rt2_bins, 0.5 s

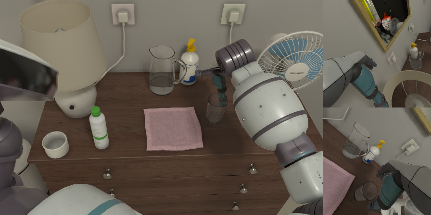R 818 -175 144, 8 -15 -98, 86 50 0, 88, tips 21 4 153, 30 112 155, 6 112 155. L 695 368 449, 0 0 -100, -100 0 0, 119, tips 22 14 152, 30 -130 154, 6 -130 154. Camera 60 -340 818, 62 32 -72, 48 -88 3

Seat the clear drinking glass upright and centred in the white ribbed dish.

0 127 128 83 128 128 128 67 128 128 128 128 128 128 128 128 128 128 128 128 128 128 128 0 128 128 128 128 128 128 128 128 128
